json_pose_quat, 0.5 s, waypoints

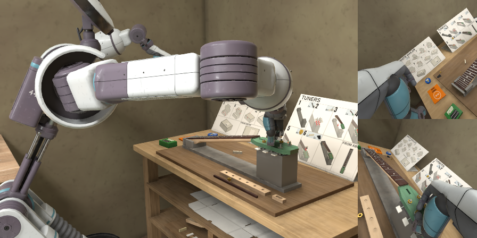R 722 -209 169, 4 4 -100, 74 67 6, 0, tips 24 44 133, 27 72 136, 9 54 86. L 561 517 351, 0 0 -100, -100 0 0, 42, tips 22 -16 147, 21 -101 148, 9 -55 93. Base. Camera -19 -1274 566, 33 92 -23, 94 -35 -4
{"right": {"position": [0.722, -0.209, 0.169], "rotation": [0.012, 0.403, 0.915, 0.028], "gripper": 0.000, "thumb": [0.024, 0.044, 0.133], "index": [0.027, 0.072, 0.136], "middle": [0.009, 0.054, 0.086]}, "left": {"position": [0.561, 0.517, 0.351], "rotation": [0.001, -0.708, 0.707, -0.003], "gripper": 0.042, "thumb": [0.022, -0.016, 0.147], "index": [0.021, -0.101, 0.148], "middle": [0.009, -0.055, 0.093]}, "base": [0.000, 0.000, 0.000]}

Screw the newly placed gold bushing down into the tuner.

{"right": {"position": [0.720, -0.211, 0.168], "rotation": [0.024, 0.649, 0.760, 0.022], "thumb": [0.025, 0.049, 0.131], "index": [0.028, 0.064, 0.132], "middle": [0.009, 0.055, 0.080]}, "left": {"position": [0.562, 0.517, 0.351], "thumb": [0.021, -0.016, 0.147], "middle": [0.009, -0.055, 0.092]}}
